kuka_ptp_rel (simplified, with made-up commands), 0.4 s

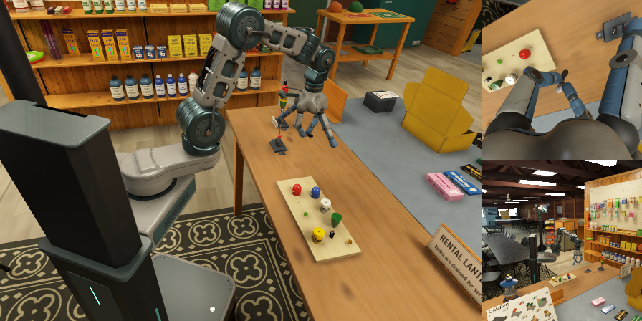R joints 46 -2 18 100 0 61 -11, 453 -388 976, 0 -1 -100, 83 -55 0, 9, tips 0 -14 157, 119 0 142, 0 15 158, -120 0 142. Torso joints 590. Base. Camera -453 -452 1505, 76 25 -60, 33 -94 2

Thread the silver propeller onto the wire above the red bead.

PTP_REL {A1 -8.84, A2 2.03, A3 0.69, A4 -10.22, A5 -0.06, A6 9.66, A7 25.25}
GRIP(0.0)
